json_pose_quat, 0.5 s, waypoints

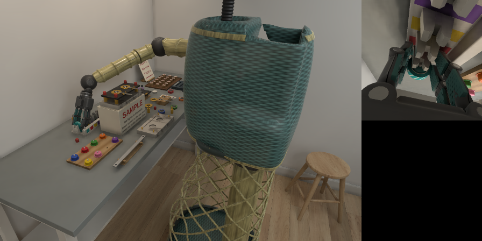R 787 120 898, -4 52 -85, -100 -9 0, 43. Base. Camera -202 945 1575, 36 -79 -49, -91 -42 2
{"arm": {"position": [0.787, 0.120, 0.898], "rotation": [0.185, -0.710, 0.650, 0.199], "gripper": 0.043}, "base": [0.000, 0.000, 0.000]}

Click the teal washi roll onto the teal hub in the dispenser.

{"arm": {"position": [0.787, 0.120, 0.894], "rotation": [0.187, -0.714, 0.644, 0.200], "gripper": 0.059}, "base": [0.000, 0.000, 0.001]}
